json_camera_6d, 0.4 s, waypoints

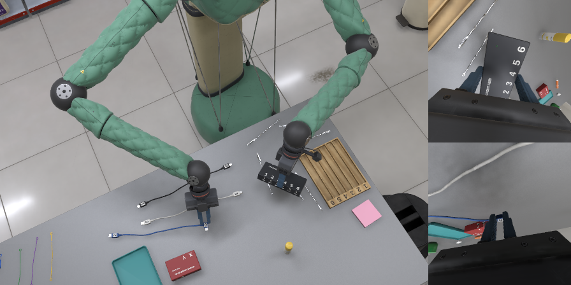R -32 276 1673, 11 83 54, 99 -15 3, 15. L 247 121 1654, -9 71 70, -46 60 -66, 70. Camera 1692, -6 -41 -91
{"right": {"position": [-0.032, 0.276, 1.673], "rotation": [-0.102, -0.530, 0.842, 0.988, -0.150, 0.025], "gripper": 0.015}, "left": {"position": [0.247, 0.121, 1.654], "rotation": [0.884, 0.381, -0.270, -0.458, 0.598, -0.658], "gripper": 0.070}}

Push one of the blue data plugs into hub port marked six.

{"right": {"position": [0.024, 0.234, 1.665], "rotation": [-0.334, -0.516, 0.789, 0.916, -0.375, 0.143], "gripper": 0.000}, "left": {"position": [0.269, 0.135, 1.658], "rotation": [0.489, 0.751, -0.444, -0.854, 0.309, -0.418], "gripper": 0.060}}
